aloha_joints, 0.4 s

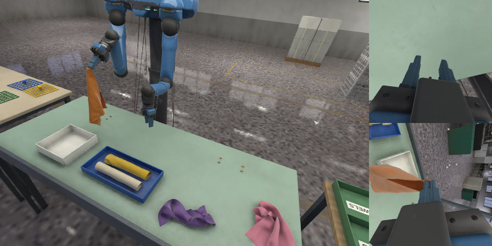R joints -36 20 134 -30 -103 -74, 533 -20 467, 82 0 -57, 57 0 82, 2. L joints 10 3 107 0 -110 -40, 441 280 142, 0 0 -100, -50 -87 0, 40. Torso joints 790. Base. Camera 1206 836 824, -75 -31 -58, -43 90 8
[0.178, 0.050, 1.863, 0.001, -1.916, -0.698, 0.42, -0.627, 0.355, 2.332, -0.515, -1.798, -1.300, 0.02, 0.790, 0.000, 0.000, 0.000]

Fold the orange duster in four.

[0.177, 0.050, 1.863, 0.001, -1.916, -0.698, 0.42, -0.627, 0.354, 2.333, -0.515, -1.798, -1.301, 0.01, 0.790, 0.000, 0.000, 0.000]
